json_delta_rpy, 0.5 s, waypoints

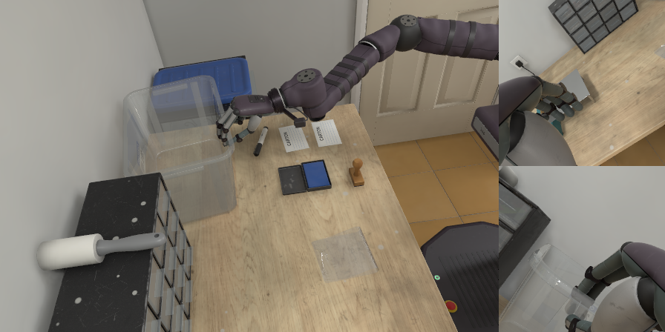R 918 -95 217, 65 8 -76, 75 10 66, 0, tips 15 34 138, 22 47 140, 7 46 141, -9 37 58, -23 36 52. L 376 508 327, 0 0 -100, -100 0 0, 114, tips 15 24 137, 21 -109 141, 4 -109 141, -13 -110 136, -28 -111 118. Camera 841 696 897, 3 -71 -70, -99 8 -13

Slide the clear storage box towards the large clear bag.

{"right": {"position": {"x": -51.2, "y": -35.7, "z": 5.6}, "rotation": {"roll": 0.2, "pitch": -0.8, "yaw": 13.0}, "thumb": {"thumb_x": 4.2, "thumb_y": 35.1, "thumb_z": -16.7}, "index": {"index_x": -4.1, "index_y": -19.2, "index_z": -10.8}, "middle": {"middle_x": -2.7, "middle_y": -21.0, "middle_z": -13.9}, "ring": {"ring_x": 0.0, "ring_y": 0.1, "ring_z": 0.0}, "little": {"little_x": 0.0, "little_y": 0.1, "little_z": 0.0}}, "left": {"position": {"x": -0.3, "y": -1.0, "z": 0.7}, "rotation": {"roll": 0.1, "pitch": -0.1, "yaw": 0.0}}}
